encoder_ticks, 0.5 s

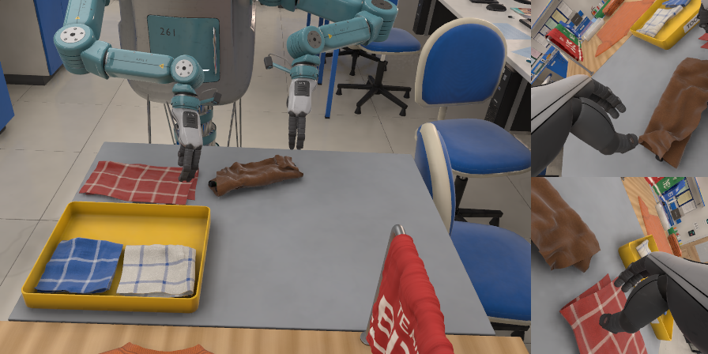R joints 77 1 -88 83 29 -84 60, 536 51 47, 8 -25 -97, 95 32 0, 51, tips 15 15 124, 21 80 125, 4 82 125. L joints 65 72 -64 126 46 -67 58, 485 306 114, 3 0 -100, -100 -1 -3, 40, tips 15 -19 124, 21 -74 126, 4 -74 126. Torso joints 270. Base. Camera 1495 225 685, -83 2 -56, -1 100 5
2928,2063,1045,2988,2380,1095,2736,51,15,15,124,21,80,125,4,82,125,2784,2872,1316,3479,2569,1287,2712,40,15,-19,124,21,-74,126,4,-74,126,270,0,0,2048

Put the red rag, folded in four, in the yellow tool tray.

2941,2213,1064,3107,2474,1270,2568,52,15,13,124,21,81,125,4,81,125,2783,2872,1315,3478,2568,1287,2712,40,15,-18,124,21,-75,125,4,-74,125,270,0,0,2048
